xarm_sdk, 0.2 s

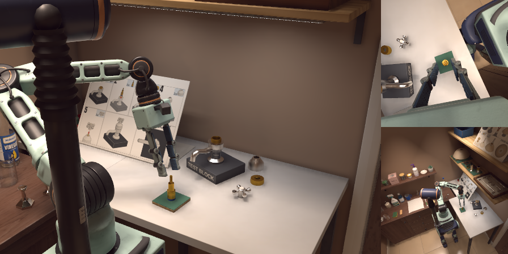R -2 -300 117, -33 6 -94, 19 98 -1, 40. Base. Camera -587 586 689, 46 -80 -39, -86 -50 0
arm.set_servo_cartesian([-2.0, -299.5, 117.1, -179.7, -19.9, 168.8])
arm.set_gripper_position(246)
base.move(0.0, 0.0, 0.0)

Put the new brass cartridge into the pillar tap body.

arm.set_servo_cartesian([-5.6, -299.7, 96.1, -179.7, -19.9, 168.8])
base.move(-0.2, 0.2, 0.0)
